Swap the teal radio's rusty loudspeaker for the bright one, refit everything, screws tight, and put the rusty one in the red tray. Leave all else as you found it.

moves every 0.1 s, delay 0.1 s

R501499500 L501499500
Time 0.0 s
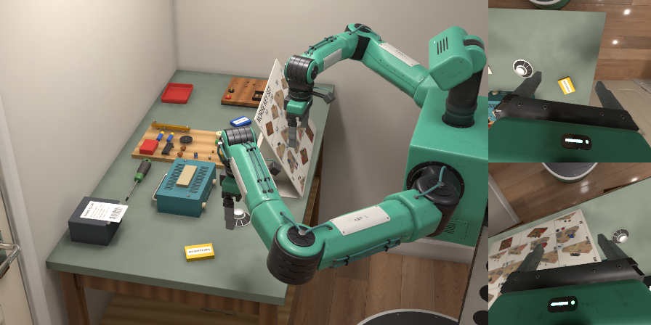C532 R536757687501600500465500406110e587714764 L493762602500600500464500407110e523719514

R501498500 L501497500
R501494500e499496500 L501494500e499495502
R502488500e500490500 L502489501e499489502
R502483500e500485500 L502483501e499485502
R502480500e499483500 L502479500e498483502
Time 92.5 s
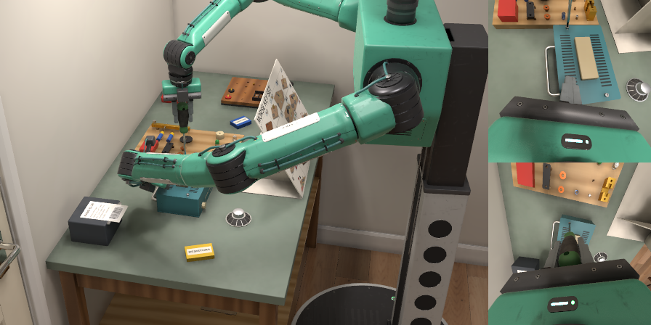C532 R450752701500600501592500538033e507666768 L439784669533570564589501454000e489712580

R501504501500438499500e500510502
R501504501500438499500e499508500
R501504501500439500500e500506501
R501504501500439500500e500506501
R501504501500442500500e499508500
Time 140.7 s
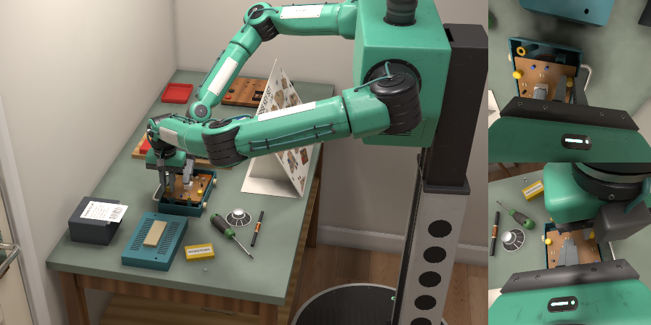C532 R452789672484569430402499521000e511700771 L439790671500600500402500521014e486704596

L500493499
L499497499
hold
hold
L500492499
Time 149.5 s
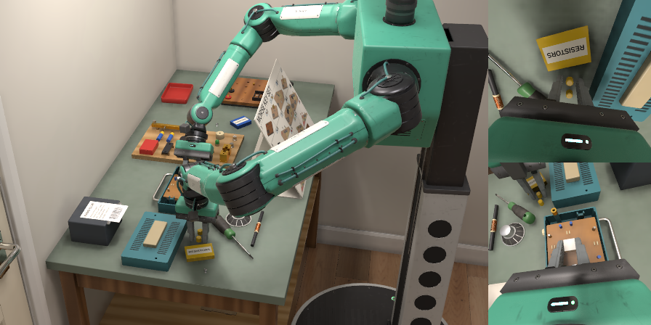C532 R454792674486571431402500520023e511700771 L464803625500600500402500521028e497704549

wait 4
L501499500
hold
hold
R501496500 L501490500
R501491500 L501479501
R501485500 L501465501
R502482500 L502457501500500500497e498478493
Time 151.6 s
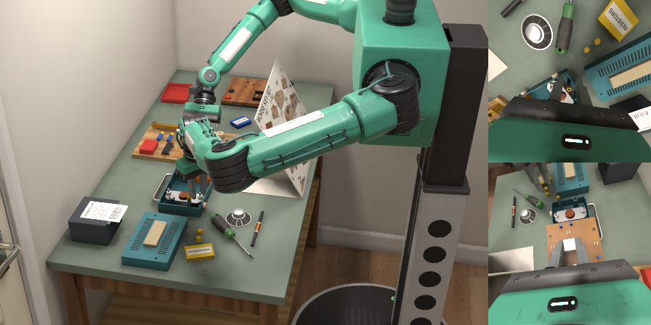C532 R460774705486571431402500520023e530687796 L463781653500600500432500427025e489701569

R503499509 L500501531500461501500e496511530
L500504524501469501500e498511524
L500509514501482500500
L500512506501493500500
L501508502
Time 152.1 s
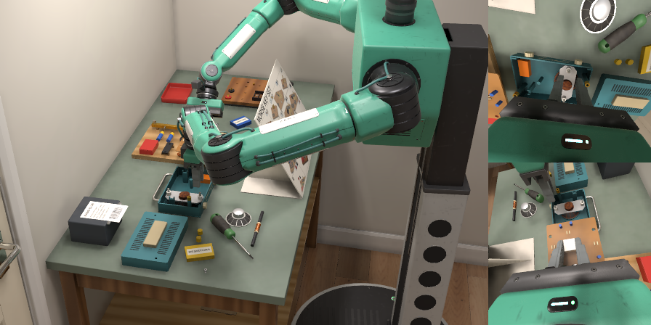C532 R461774709486571431402500520023e531687797 L462784667500600500479500402025e488706579

L501502500
hold
hold
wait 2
L501499498
R501498498
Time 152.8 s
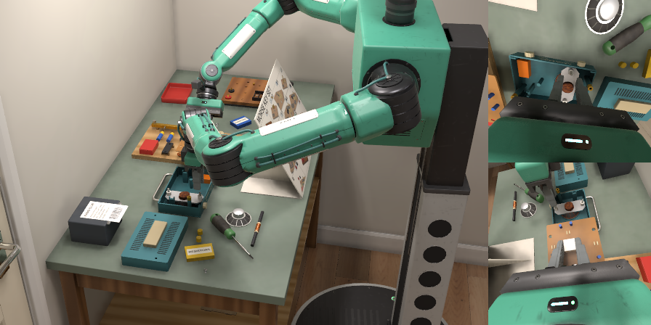C532 R461774709486571431402500520023e531687797 L462785667500600500480500402025e488707580

L501499498
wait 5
R501499499
hold
hold
L501505499
L501512498
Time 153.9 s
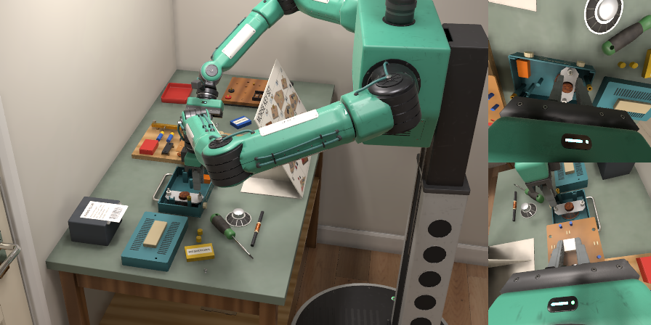C532 R461774708486571431402500520023e531687797 L462786667500600500480500402025e488707579

L501517498
L502519498
L501517499
L501514499
L502508499
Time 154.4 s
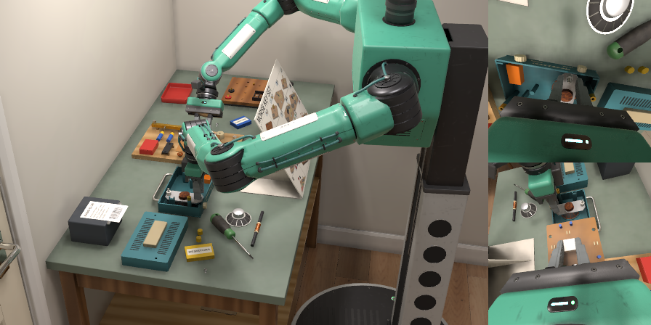C532 R461774708486571431402500520023e531687797 L462795667500600500480500402025e489712581

L501502499499500500500
L501499499
L501499499500500501475
hold
hold
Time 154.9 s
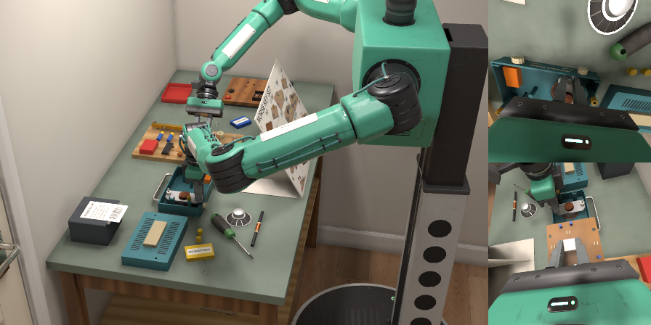C532 R461774708486571431402500520023e531687797 L462796667499600500480500402013e489713581

hold
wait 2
L501491499e498493500
L501482499
L500473499
L503471498
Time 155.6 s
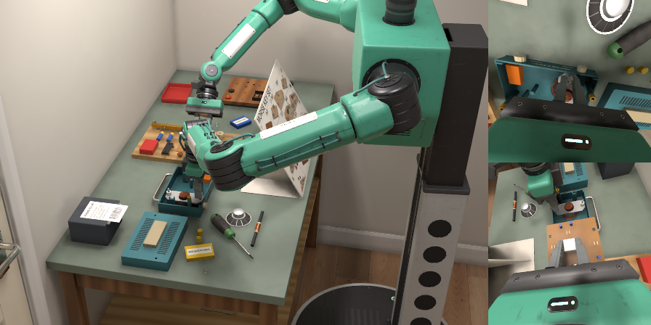C532 R461774708486571431402501520023e531687797 L462791666499600500480500402013e488709580

L510471494
L520476488
L532485480e503493475
L542494474500500499500e506496470
L547499471e508499470
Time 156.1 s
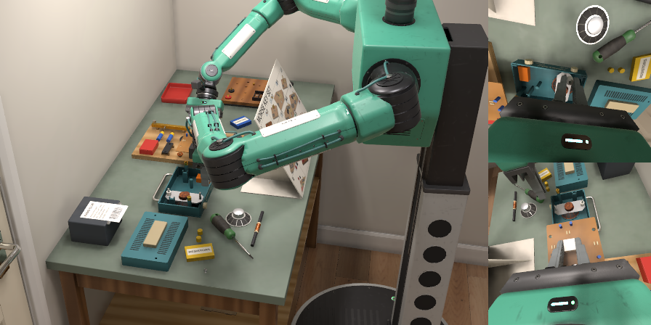C532 R461774708486571431402501520023e531687797 L472780660499600500480500402013e489704569

L549500471
L549500471
L549500471
L548499471
L547501472e513504475
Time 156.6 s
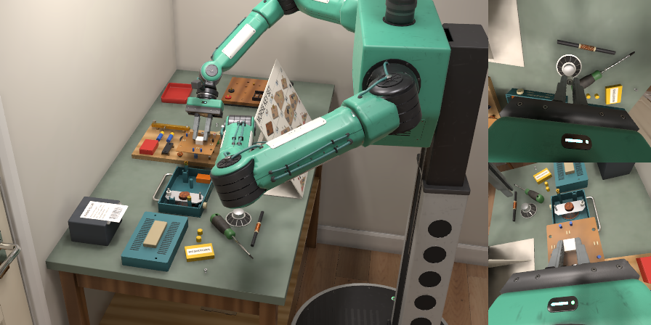C532 R461774708486571431402500520023e531687797 L498780645500600500480500402013e496706553

L540509476e512506481
L529520482e511512488
L516534490e509518496
L506542497e507521503
L501535500e505517505
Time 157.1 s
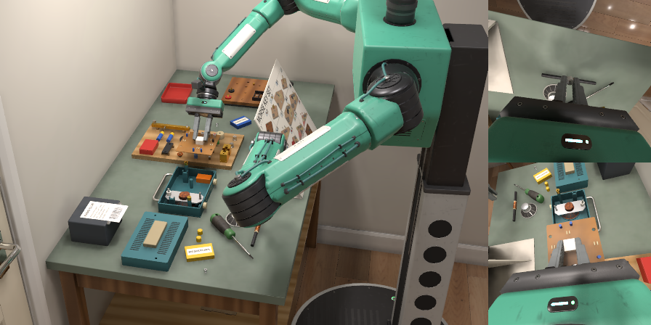C532 R461774708486571431402500520023e531687797 L513791636500600500480500402013e502713548

L501524500e503512503
L501515499e502507502
L501511499500501500513
L501506499
hold
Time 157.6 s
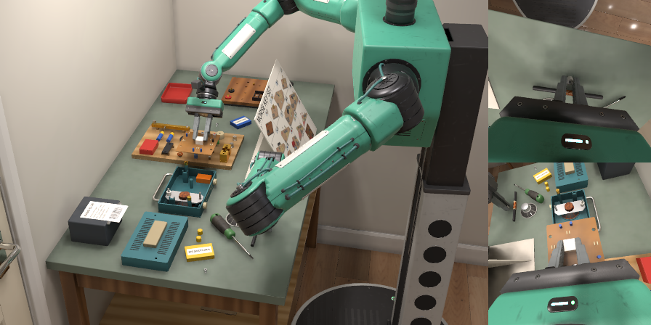C532 R461774708486571431402500520023e531687797 L513802636500600500479500402026e503717549

hold
hold
hold
L501491500
L501481500
L500468500
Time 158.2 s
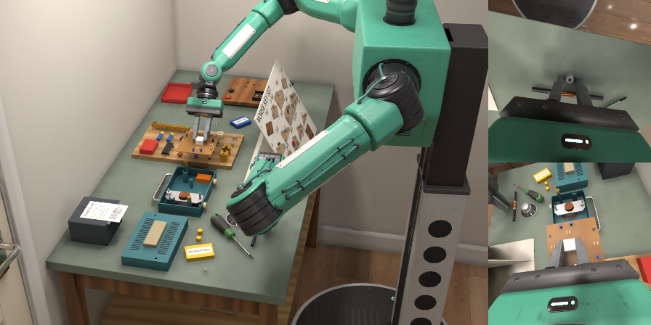C532 R461774708486571431402500520023e531687797 L513800636500600500479500402026e502716548

L499458500
L493458504e491478499
L484466508e489479505
L470480514e488484511
L460493520e488492517
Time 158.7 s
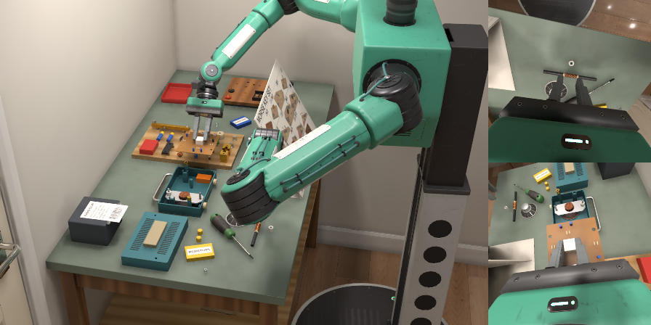C532 R461774708486571431402500520023e531687797 L508781639500600500479500402026e498706549

L456499522e488495521
L454499522e488495522
L455499521e489497523
L454499522501499501500e490499525
L454499522e490498527
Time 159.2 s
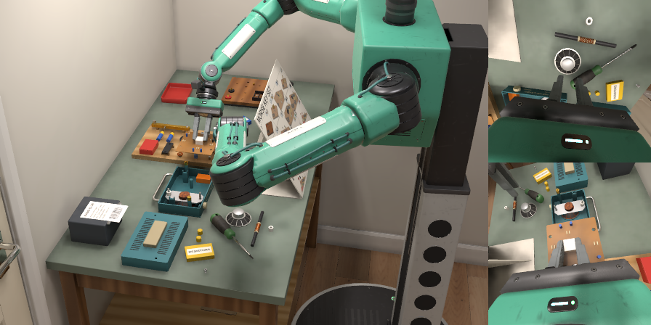C532 R461774708486571431402500520023e531687797 L484781650501600499479500402026e492704561

L454499522
L454500522
L454500521
L454499521
L456499521e494499538
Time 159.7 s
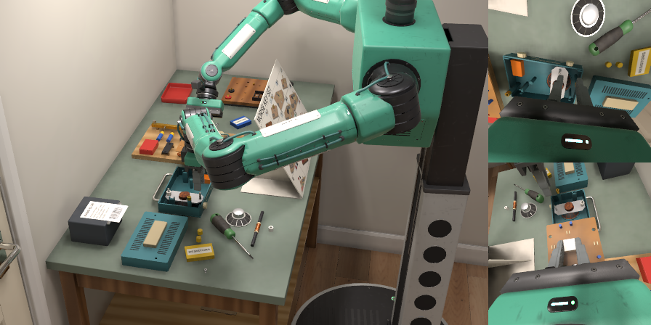C532 R461774708486571431402500520023e531687797 L458781662501600500480500402026e487704578

L459501519e495499539
L464503517
L477508510
L490512504
L497510499
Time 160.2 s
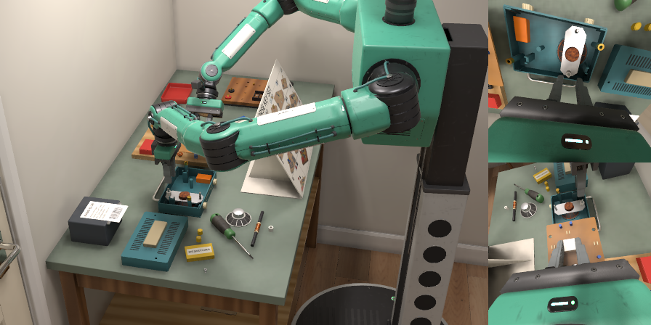C532 R461774708486571431402501520023e531687797 L440783671501600500480500402026e486705593

hold
hold
hold
hold
hold
hold
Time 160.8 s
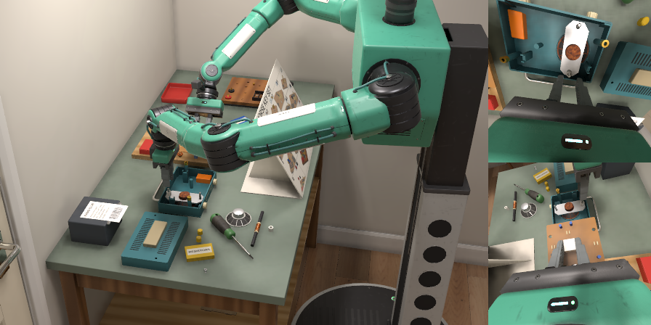C532 R461774708486571431402500520023e531687797 L439785671500600500480500402026e486706593

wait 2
L501505500
L501511500
L502516499
L501518499
L501518499
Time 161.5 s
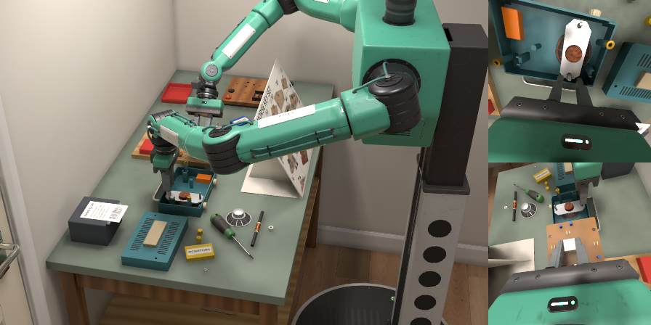C532 R461774708486571431402500520023e531687797 L439792671500600500480500402026e487710595

L501514499
L502507499
L502502499
hold
L501499499500501500474
hold
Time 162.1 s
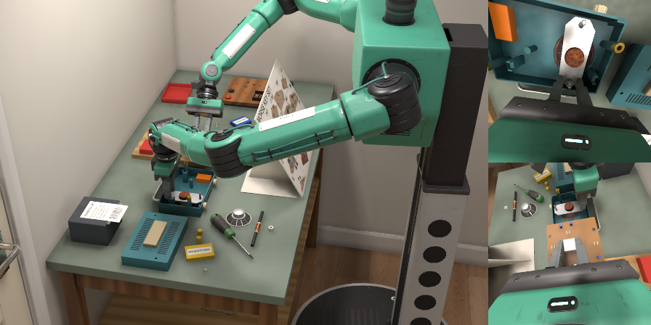C532 R461774708486571431402500520023e531687797 L439796671500600500479500402026e488712596

hold
hold
hold
hold
L501490499
L501481499e496489499
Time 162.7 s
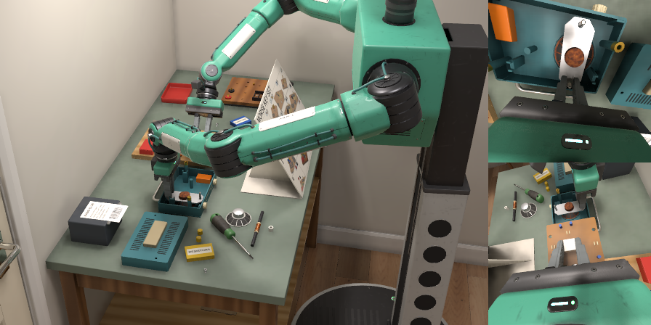C532 R461774708486571431402500520023e531687797 L439795672500600500479500402013e488712596

L501473499
L502470497
L508472490
L515476480
L524486467
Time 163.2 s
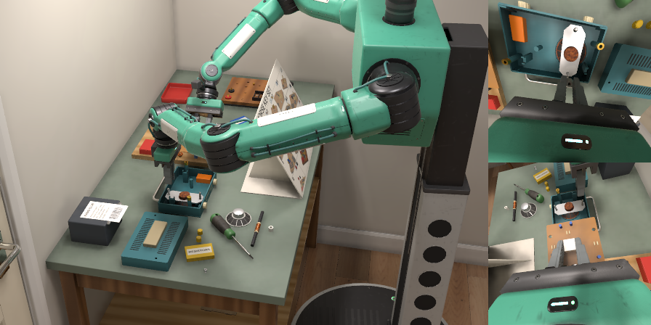C532 R461774708486571431402501520023e531687797 L442781668500600500479500402013e486704587

L530494458500499500500e505495452
L533499454e508495451
L534499454e511495452
L535500454
L535500454
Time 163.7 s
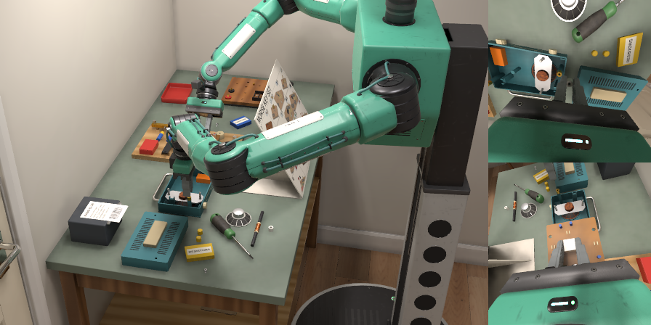C532 R461774708486571431402500520023e531687797 L459780645499600500480500402013e492701560

L534500455
L534500454
L534500454e524493457
L533501456
L527508463
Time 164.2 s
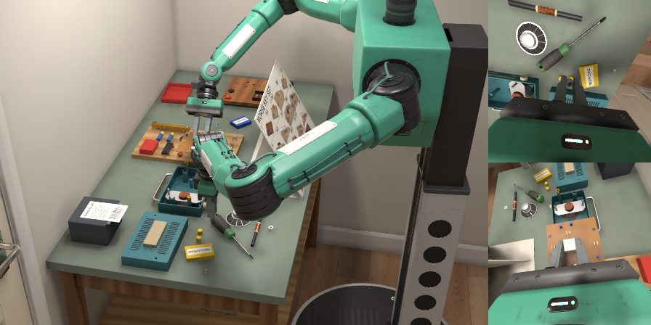C532 R461774708486571431402500520023e531687797 L477780621499600500480500402013e505698535

L521519473
L511533486
L504542495
L501537500e497516510
L501524500
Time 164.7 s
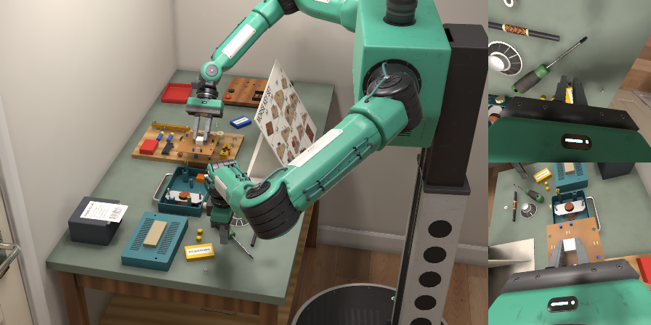C532 R461774708486571431402501520023e531687797 L483797613500600500480500402013e510705532

L501515500
L501511499500500500513
L501506500
hold
hold
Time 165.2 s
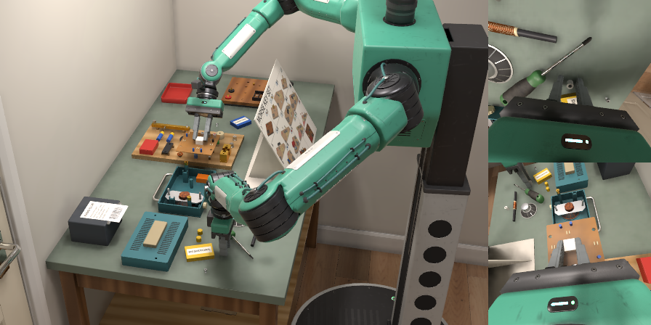C532 R461774708486571431402500520023e531687797 L483802614500600500480500402026e510708533

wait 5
L501499501
hold
hold
hold
L501491499
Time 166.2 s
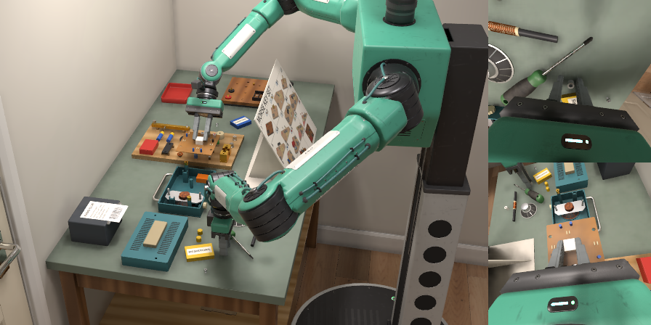C532 R461774708486571431402500520023e531687797 L483802614500600500480500402026e510708533

L501480500
L501465500
L500456502500500500530
L495459510e491480503
L490468520e484487515
